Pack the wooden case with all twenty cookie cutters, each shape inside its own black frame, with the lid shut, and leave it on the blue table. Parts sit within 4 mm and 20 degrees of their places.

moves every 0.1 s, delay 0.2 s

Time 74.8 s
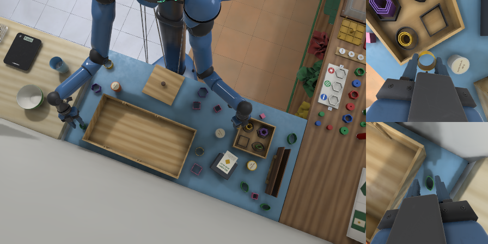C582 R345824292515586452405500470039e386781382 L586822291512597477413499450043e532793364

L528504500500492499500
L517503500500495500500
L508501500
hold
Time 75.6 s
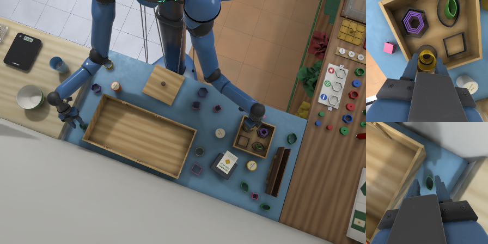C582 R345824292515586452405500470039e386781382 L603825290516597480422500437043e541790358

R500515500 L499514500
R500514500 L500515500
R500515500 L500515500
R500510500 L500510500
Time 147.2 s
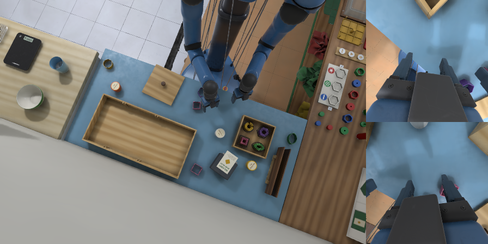C582 R539825319511597476408500461070e515795404 L584827331500598481403496476069e623795407

R448502523500507501500 L457503511499519500500
R449502523500506500500 L457502511498519500500
R449502524500506500500 L457502511498520500500
R449502524500507501500 L457502511498520500500
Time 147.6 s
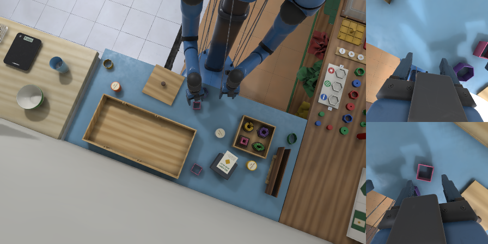C582 R517825329508596475405500470070e511796418 L565828337496598479400497504069e623796402

R449501523501507501500 L457502511498519500500
R449501523501507501500 L458503512498519500500
R448502523500507501500 L461503511499517500500
R448502523500506501500 L466502509499515500500
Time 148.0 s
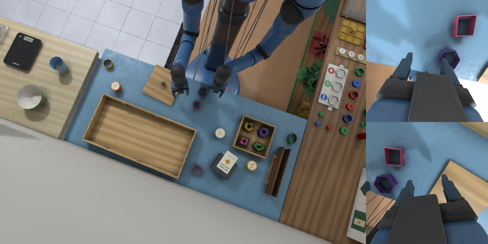C582 R495825340506597474402500479070e513796426 L546829342491597477406499534069e617796396

R449502523500506501500 L476500506499511501500
R449502523501507501500 L486500504500506501500
R449501523501507501500 L494500502500503501500
R448501523500507501500 L498500500
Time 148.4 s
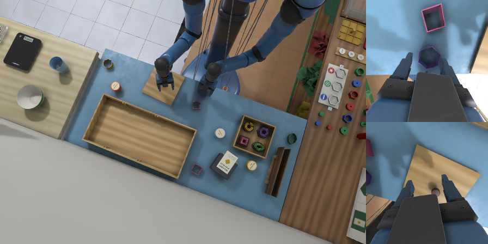C582 R472826350503596474401500489070e516796426 L533830345487597478414500552069e610796392

R448501524500507501500 L500500500500500500500
R448502524501506501500
R448502523501506501500
R448502523501507500500
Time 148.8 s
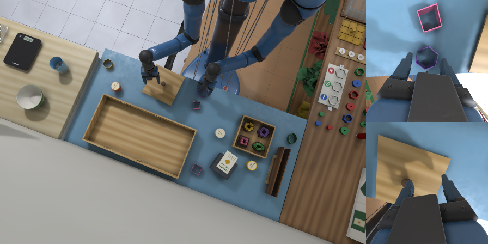C582 R450827361500596473400500499070e513796420 L532830346486597478415500553069e610796392

R448502524501507500500
R448501524500507501500
R448501524500507501500
R448501524501506501500
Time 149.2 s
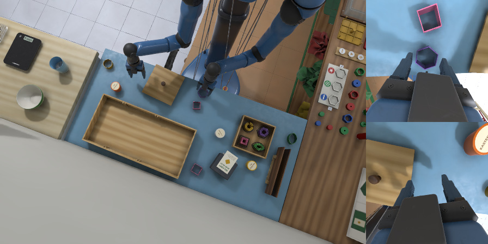C582 R428828371498597474400501509070e501796414 L532830346486597478415500553069e610796392

R448501523501506501500
R448501523500507501500
R448502524500507500500
R449502524500507500500
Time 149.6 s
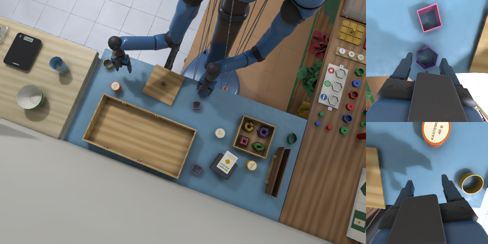C582 R405828381495597474402500518070e486792412 L532830346486597478415500553069e610796392

R455502521500506501500
R463502517501505501500
R474501512
R484500507500502501500
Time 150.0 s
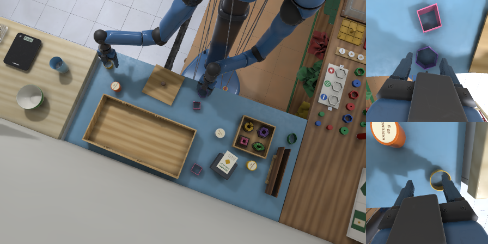C582 R385829391493596475404500527070e469786414 L532830346486597478415500553069e610796392

R493500503
hold
hold
L500504500
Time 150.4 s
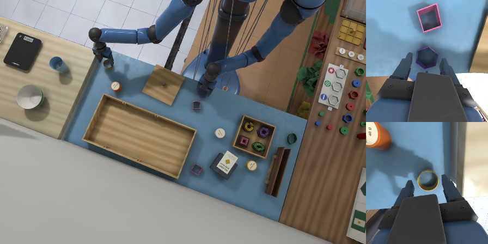C582 R379830393492597475405500530070e463782414 L532830346486597478415500553069e610796392

L499510499
L499514499
L500515500
L500511501
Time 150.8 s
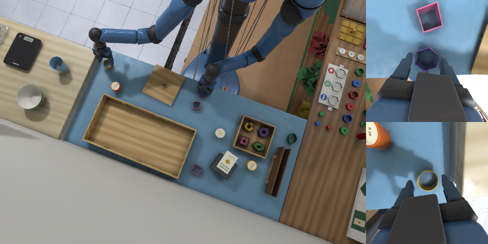C582 R379830393492597475405500530070e463782414 L532833345486597478415500553069e610796392

L500506501
L500502500
hold
hold
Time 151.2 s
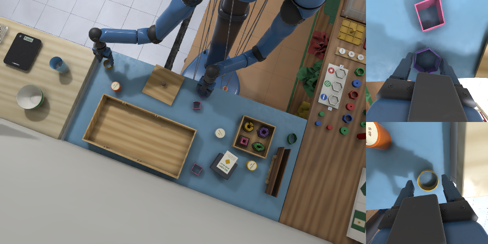C582 R379830393492597475405500530070e463782414 L532837345486597478415500553069e611796393

L500499500500500500460
L500499500500500500460
L500499500500500500460
hold
L500500500500500500460
L500500500500500500490
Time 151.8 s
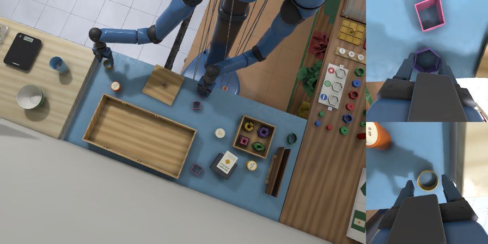C582 R379830393492597475405500530070e463782414 L532837345486597478415500553058e611796393

L501499500500500500490
L501494499500500500490
L504488497500498500500
L513485491500493500500
L523485484500488500500
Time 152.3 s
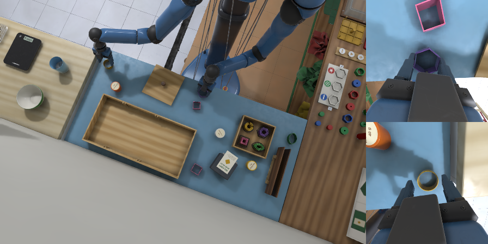C582 R379830393492597475405500530070e463782414 L532836345486597478415500553058e611796393

L530488479500484500500
L534491476500481499500
L536493475500481499500
L536493475500481500500
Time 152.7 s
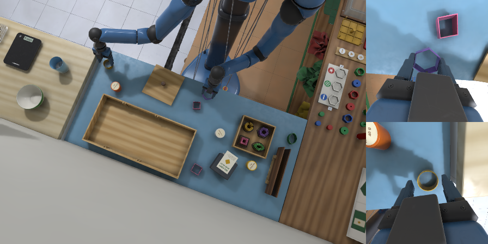C582 R379830393492597475405500530070e463782414 L541830339489597476408499538058e613796393

L536493475499481500500
L536493476499480499500
L536493476500480499500
L535493475500481499500
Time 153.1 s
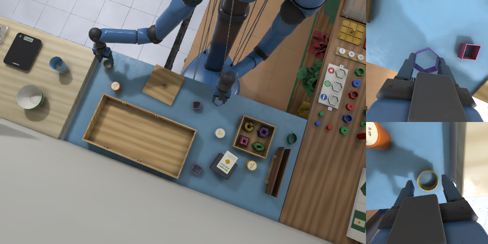C582 R379830393492597475405500530070e463782414 L557827328496597474400499510058e615796394

L536493475500481499500
L536493475500481500500
L536494475499481500500
L535495476499481499500
